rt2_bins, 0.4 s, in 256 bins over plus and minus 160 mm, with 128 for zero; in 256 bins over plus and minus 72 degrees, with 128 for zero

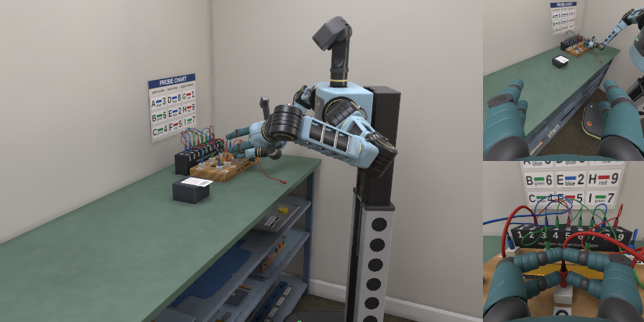R 459 -523 103, 94 -34 -5, -34 -94 1, 0, tips 19 -6 108, 19 5 107, -19 10 107, -19 -10 108. L 360 462 392, 31 -86 -40, -94 -34 0, 112, tips 19 66 131, 19 -66 131, -19 -66 131, -19 66 131. Base. Camera 377 1643 685, 1 -96 -28, -100 -1 0

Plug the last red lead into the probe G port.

0 128 128 124 128 128 128 255 128 128 128 128 128 128 128 128 128 128 128 128 127 129 128 128 128 128 0 128 128 128 128 128 128 128 128 128 128 128 128 128 128 128
